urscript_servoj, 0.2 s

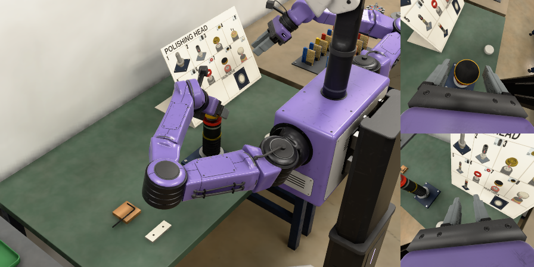R joints 86 96 112 133 86 68 -20, 451 -260 257, 54 46 -71, 65 -76 0, 30. L joints 108 68 80 133 101 56 -37, 392 67 214, 11 -70 -70, -99 -15 0, 78. Torso joints 717. Base. Camera -400 1154 1215, 47 -61 -63, -79 -62 1
servoj([1.4946, 1.6758, 1.9631, 2.3287, 1.4930, 1.1820, -0.3478]) # right
rq_move(172) # right
servoj([1.8904, 1.1845, 1.4033, 2.3261, 1.7638, 0.9695, -0.6459]) # left
rq_move(44) # left
set_torso([0.717])
set_base([0.000, 0.000, 0.0000])

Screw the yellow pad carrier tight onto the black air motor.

servoj([1.4816, 1.6725, 1.9090, 2.3446, 1.6016, 1.0525, -0.4128]) # right
rq_move(151) # right
servoj([1.9667, 1.1060, 1.3773, 2.3111, 1.6607, 1.0743, -0.4752]) # left
set_base([0.000, 0.000, -0.0003])
